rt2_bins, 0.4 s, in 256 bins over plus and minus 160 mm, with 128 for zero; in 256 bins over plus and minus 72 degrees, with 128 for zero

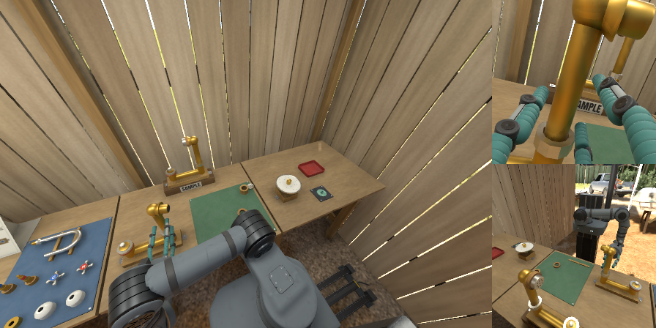R 469 304 161, 99 -12 4, -10 -50 86, 62. Base. Camera 18 134 810, 69 -31 -66, -41 -91 0

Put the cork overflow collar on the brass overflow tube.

0 96 99 135 177 143 128 104 128 128 128
